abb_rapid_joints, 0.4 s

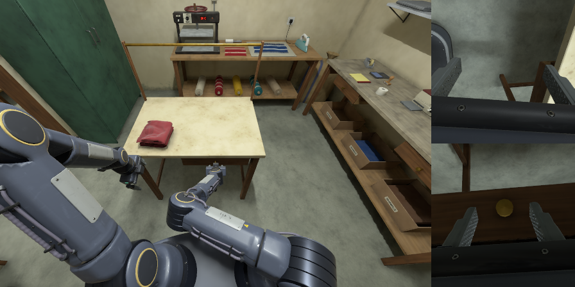R joints -61 116 -60 83 162 19 -84, 584 0 736, 71 0 -71, -1 100 0, 67. L joints 7 24 -19 119 -15 17 -102, 411 343 942, 24 0 -97, 97 0 24, 106. Torso joints 595. Base. Head 0 50. Camera 50 2 1604, 64 0 -77, 0 -100 0
T_ROB_R: MoveAbsJ [-60.9,116.4,-60.3,83.4,162.3,19.1,-83.7], vmax, fine, tool0;
T_ROB_R: g_MoveTo 67.3;
T_ROB_L: MoveAbsJ [7.1,24.5,-19.4,119.5,-14.7,16.8,-102.5], vmax, fine, tool0;
T_ROB_L: g_MoveTo 106.2;
Set_torso [595.0];
Set_base [0.0,0.0,0.0];
Set_head [0.0,49.9];

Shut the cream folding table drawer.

T_ROB_R: MoveAbsJ [-67.6,111.9,-58.1,99.0,162.9,26.8,-85.7], vmax, fine, tool0;
T_ROB_R: g_MoveTo 81.9;
T_ROB_L: MoveAbsJ [7.2,24.5,-19.3,119.8,-14.7,16.2,-102.5], vmax, fine, tool0;
T_ROB_L: g_MoveTo 109.6;
Set_head [0.1,49.9];
